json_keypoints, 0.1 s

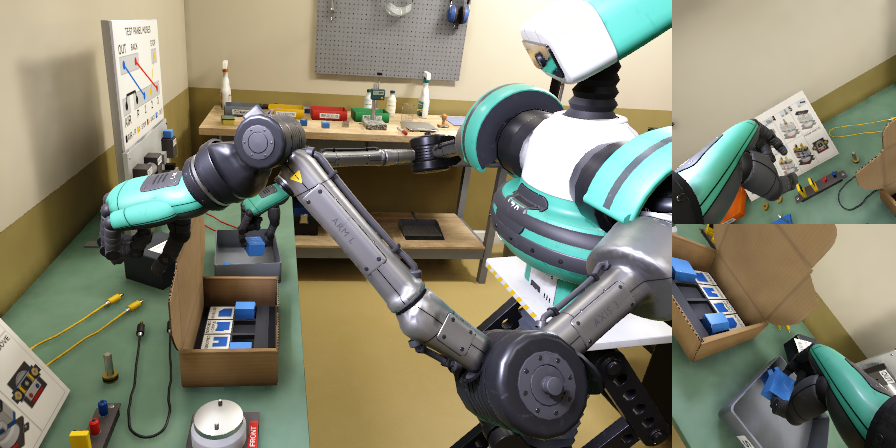R 520 -347 95, 15 -5 -99, 93 35 12, 18, tips 15 25 124, 14 72 125, 6 44 67, -10 40 59, -21 40 54. L 649 157 307, 24 -21 -95, -96 6 -26, 17, tips 15 -25 124, 15 -69 125, 6 -44 74, -10 -40 66, -21 -39 60. Base. Camera 518 680 570, -16 -91 -38, -99 15 6
{"right": {"points": [502.5, -341.9, 213.8, 502.4, -353.9, 92.9, 537.8, -340.7, 97.6], "thumb": [15.1, 24.6, 124.0], "index": [14.2, 71.7, 124.9], "middle": [6.4, 43.7, 66.9], "ring": [-10.0, 40.2, 59.4], "little": [-21.5, 39.8, 53.7]}, "left": {"points": [620.4, 182.6, 420.9, 631.6, 158.3, 302.4, 667.2, 155.9, 312.1], "thumb": [15.0, -24.5, 124.3], "index": [15.1, -69.1, 125.0], "middle": [6.1, -43.8, 74.5], "ring": [-9.9, -39.9, 66.4], "little": [-21.4, -39.0, 60.0]}, "base": [0.0, 0.0, 0.000]}

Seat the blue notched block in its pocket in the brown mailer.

{"right": {"points": [499.9, -313.5, 233.7, 517.2, -323.6, 114.8, 538.6, -316.8, 119.5], "thumb": [16.5, 45.2, 118.1], "index": [17.3, 51.0, 119.1], "middle": [6.4, 43.7, 63.9], "ring": [-10.0, 41.1, 58.0], "little": [-21.4, 40.8, 51.7]}, "left": {"points": [620.4, 182.6, 420.8, 631.8, 158.3, 302.4, 667.0, 156.0, 311.9], "thumb": [15.3, -24.9, 124.0], "index": [14.9, -69.3, 125.0], "middle": [6.0, -43.8, 74.7], "ring": [-9.9, -40.0, 66.3], "little": [-21.5, -39.0, 59.5]}, "base": [0.0, 0.1, 0.000]}
